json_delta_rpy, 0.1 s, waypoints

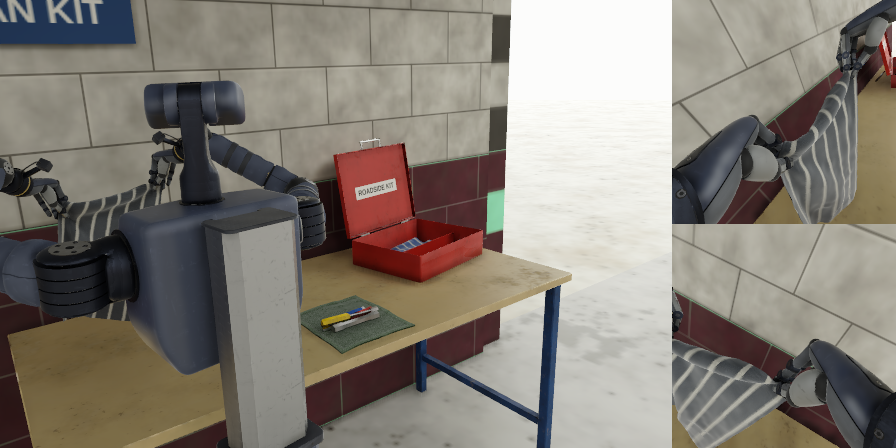R 672 -161 433, 33 30 -90, 94 2 35, 0, tips 16 40 125, 22 49 125, 8 48 126, -13 47 121, -28 49 109. L 695 76 393, 9 -42 -90, -76 56 -34, 0, tips 15 -43 124, 22 -51 126, 4 -48 126, -13 -47 122, -28 -49 110. Base. Camera -832 429 697, 74 -62 -25, -65 -76 -4

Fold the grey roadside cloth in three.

{"right": {"position": {"x": -0.3, "y": -0.6, "z": 0.6}, "rotation": {"roll": 0.2, "pitch": 0.4, "yaw": 0.7}, "thumb": {"thumb_x": 2.6, "thumb_y": 32.9, "thumb_z": -16.5}, "index": {"index_x": -2.5, "index_y": -18.2, "index_z": -8.7}, "middle": {"middle_x": -2.5, "middle_y": -9.2, "middle_z": -5.5}, "little": {"little_x": 0.1, "little_y": 0.4, "little_z": 0.0}}, "left": {"position": {"x": 0.0, "y": 0.1, "z": 0.1}, "rotation": {"roll": -0.2, "pitch": 0.2, "yaw": 0.7}, "thumb": {"thumb_x": 3.3, "thumb_y": -30.1, "thumb_z": -15.4}, "index": {"index_x": -2.6, "index_y": 18.4, "index_z": -8.9}, "middle": {"middle_x": 0.5, "middle_y": 9.2, "middle_z": -4.9}, "ring": {"ring_x": 0.0, "ring_y": -0.2, "ring_z": 0.0}, "little": {"little_x": 0.1, "little_y": -0.4, "little_z": 0.0}}, "base": {"forward": -0.2, "left": 0.0, "turn_left": 0.0}}
